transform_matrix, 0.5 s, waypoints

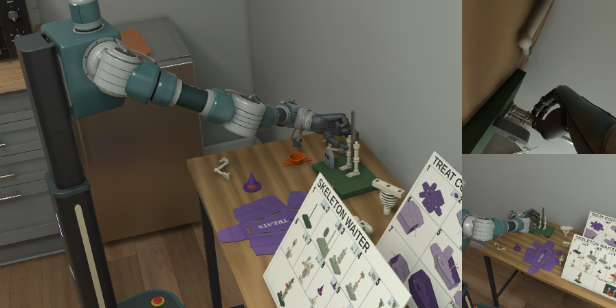R 652 -306 909, -13 -98 -16, 99 -14 3, 5, tips 12 33 124, 24 52 125, 6 54 125, -10 43 56, -22 42 51. Base. Camera -353 -1643 1903, 36 78 -51, 88 -47 -8
matrix: 0.053 0.990 -0.133 0.652 0.154 -0.140 -0.978 -0.306 -0.987 0.032 -0.160 0.909; gripper: 0.005; thumb: 0.012 0.033 0.124; index: 0.024 0.052 0.125; middle: 0.006 0.054 0.125; ring: -0.010 0.043 0.056; little: -0.022 0.042 0.051
base: 0.000 0.000 0.000

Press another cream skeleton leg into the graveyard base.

matrix: 0.033 0.990 -0.134 0.651 0.169 -0.138 -0.976 -0.307 -0.985 0.009 -0.172 0.906; gripper: 0.000; thumb: 0.023 0.082 0.094; index: 0.016 0.027 0.112; middle: 0.004 0.031 0.110; ring: -0.010 0.043 0.055
